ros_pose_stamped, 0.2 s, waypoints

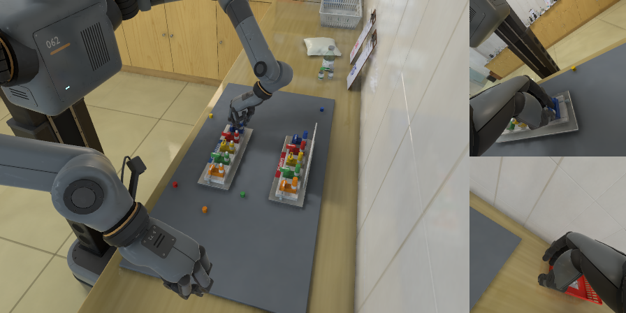R 611 -352 251, 1 1 -100, 100 3 1, 28, tips 17 24 123, 25 68 125, 6 69 124, -13 40 67. L 452 276 74, -1 0 -100, 90 43 -1, 4, tips 17 -37 123, 24 -58 125, 6 -58 124, -14 -43 56. Base. Camera 786 -546 755, -29 66 -69, 92 40 0
right_pose: {position: {x: 0.6110, y: -0.3518, z: 0.2507}, orientation: {x: 0.696, y: 0.718, z: 0.005, w: 0.001}}
right_gripper: {position: 0.0276}
right_thumb: {thumb_x: 0.0167, thumb_y: 0.0245, thumb_z: 0.1233}
right_index: {index_x: 0.0255, index_y: 0.0684, index_z: 0.1251}
right_middle: {middle_x: 0.0056, middle_y: 0.0687, middle_z: 0.1245}
right_ring: {ring_x: -0.0131, ring_y: 0.0402, ring_z: 0.0665}
left_pose: {position: {x: 0.4520, y: 0.2762, z: 0.0737}, orientation: {x: -0.536, y: -0.844, z: 0.003, w: 0.002}}
left_gripper: {position: 0.0045}
left_thumb: {thumb_x: 0.0172, thumb_y: -0.0369, thumb_z: 0.1232}
left_index: {index_x: 0.0244, index_y: -0.0576, index_z: 0.1245}
left_middle: {middle_x: 0.0056, middle_y: -0.0581, middle_z: 0.1245}
left_ring: {ring_x: -0.0136, ring_y: -0.0428, ring_z: 0.0563}
base: {forward: 0.0000, left: 0.0000, turn_left: 0.000}

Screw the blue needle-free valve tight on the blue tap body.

right_pose: {position: {x: 0.6108, y: -0.3524, z: 0.2506}, orientation: {x: 0.696, y: 0.718, z: 0.005, w: 0.000}}
right_gripper: {position: 0.0277}
right_thumb: {thumb_x: 0.0166, thumb_y: 0.0245, thumb_z: 0.1232}
right_index: {index_x: 0.0254, index_y: 0.0685, index_z: 0.1250}
right_middle: {middle_x: 0.0056, middle_y: 0.0688, middle_z: 0.1244}
right_ring: {ring_x: -0.0133, ring_y: 0.0398, ring_z: 0.0663}
left_pose: {position: {x: 0.4520, y: 0.2755, z: 0.0746}, orientation: {x: -0.535, y: -0.845, z: 0.001, w: 0.004}}
left_gripper: {position: 0.0000}
left_thumb: {thumb_x: 0.0171, thumb_y: -0.0358, thumb_z: 0.1232}
left_index: {index_x: 0.0245, index_y: -0.0586, index_z: 0.1245}
left_middle: {middle_x: 0.0056, middle_y: -0.0591, middle_z: 0.1245}
left_ring: {ring_x: -0.0134, ring_y: -0.0424, ring_z: 0.0563}
base: {forward: 0.0001, left: 0.0000, turn_left: 0.000}
